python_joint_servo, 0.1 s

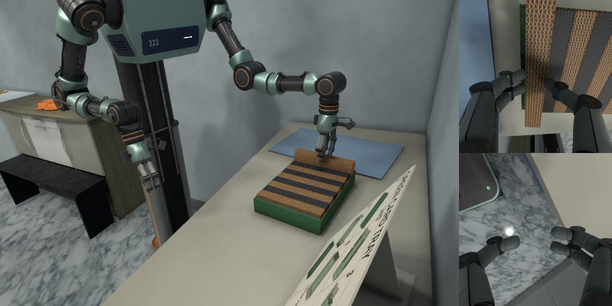R joints -43 7 135 0 -74 22, 262 -266 106, 30 -6 -95, 91 -27 30, 40, tips 0 -29 130, 12 28 131, -12 28 131. L joints 29 -2 65 0 -96 97, 564 215 99, -3 -3 -100, 10 -99 2, 26, tips 0 22 145, 12 -21 146, -12 -21 146. Torso joints 875. Base. Camera 953 -610 547, -64 63 -43, 73 68 -9
right.servo_j([-0.752, 0.124, 2.350, 0.005, -1.296, 0.380])
right.gripper.move(0.040)
right.move_thumb(0.000, -0.029, 0.130)
right.move_index(0.012, 0.028, 0.131)
right.move_middle(-0.012, 0.028, 0.131)
left.servo_j([0.509, -0.033, 1.139, -0.001, -1.677, 1.691])
left.gripper.move(0.026)
left.move_thumb(0.000, 0.022, 0.145)
left.move_index(0.012, -0.021, 0.146)
left.move_middle(-0.012, -0.021, 0.146)
torso.move(0.875)
base.move(0.000, 0.000, 0.000)

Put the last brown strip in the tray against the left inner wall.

right.servo_j([-0.753, 0.125, 2.350, 0.006, -1.295, 0.382])
right.gripper.move(0.039)
right.move_middle(-0.012, 0.027, 0.130)
left.servo_j([0.468, -0.037, 1.141, -0.012, -1.605, 1.691])
left.gripper.move(0.011)
left.move_thumb(0.000, 0.014, 0.142)
left.move_index(0.012, -0.016, 0.145)
left.move_middle(-0.012, -0.016, 0.145)
